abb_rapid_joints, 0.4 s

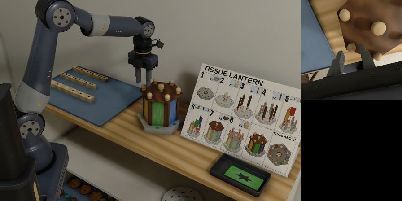R joints 56 31 73 0 75 -19, 332 -397 191, 0 -1 -100, -59 -81 0, 36. Torso joints 422. Base. Camera -862 -384 842, 85 -3 -53, -3 -100 1
MoveAbsJ [55.6,30.7,73.4,0.0,75.4,-19.4], vmax, fine, tool0;
g_MoveTo 35.9;
Set_torso [421.9];
Set_base [0.0,0.0,0.0];

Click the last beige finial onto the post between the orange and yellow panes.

MoveAbsJ [56.3,19.3,80.4,0.0,79.9,-20.2], vmax, fine, tool0;
g_MoveTo 59.9;
